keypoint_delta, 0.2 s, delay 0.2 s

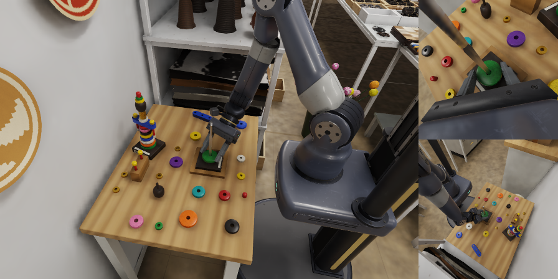R 19 632 600, -46 70 -54, -76 0 65, 57. Base. Camera 677, 2 68 73, 100 -2 0

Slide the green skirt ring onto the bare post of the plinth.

R500507500510500492492500507 B500500500
